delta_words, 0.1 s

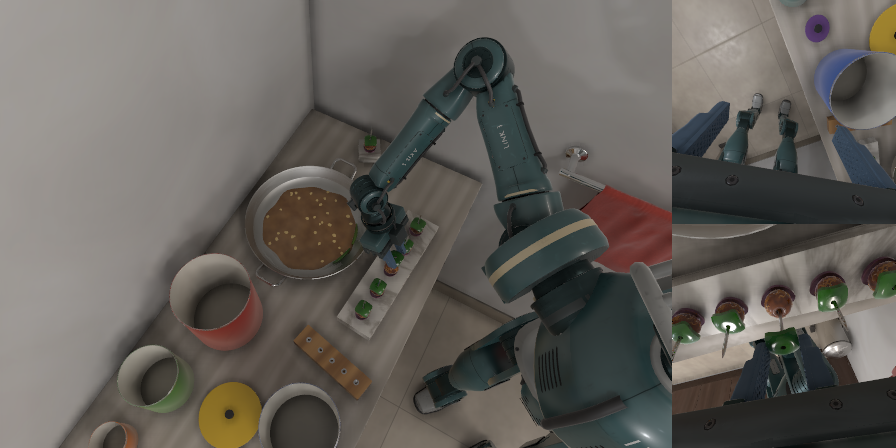R 141 964 415, 35 91 -23, 55 0 83, 32. L 27 780 -73, 0 100 0, -42 0 91, 110. Base. Camera 1083, 0 89 46, 100 -1 0

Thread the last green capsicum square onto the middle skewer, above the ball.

R down 23 away 1 close 2 L right 0 B500500500
